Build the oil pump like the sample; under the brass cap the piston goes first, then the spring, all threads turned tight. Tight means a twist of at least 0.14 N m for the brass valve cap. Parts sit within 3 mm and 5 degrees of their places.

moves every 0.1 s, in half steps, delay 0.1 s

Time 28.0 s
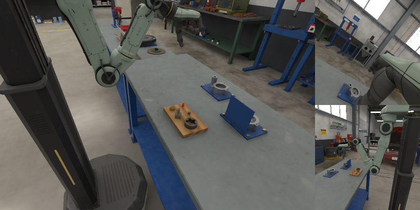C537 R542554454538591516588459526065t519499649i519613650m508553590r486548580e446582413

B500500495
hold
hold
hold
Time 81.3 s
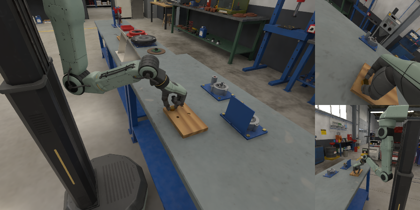C537 R519622408500600500592500539008t519537648i521574650m508552578r486549570e414591411

R500462500500498498500
R504438504500492494500m500502499r500502499
R507424510501484490500
R517424519499478486500
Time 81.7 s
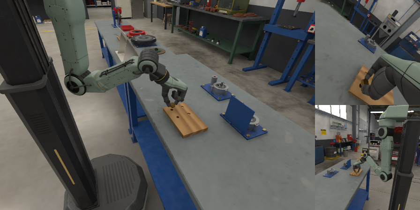C537 R520612409503600500590497543009t519537648i521574650m508554576r486551568e418592410

R528434528499474480500
R534450534499472478500
R536462536499470478500
R538472538499470480500
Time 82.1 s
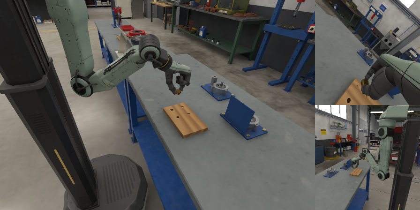C537 R527599416519598501578485560009t519537648i521574650m508554576r486552567e425593408

R540478541499470480500
R542484541497470482500
R544488541497468484500
R544492541495466486500
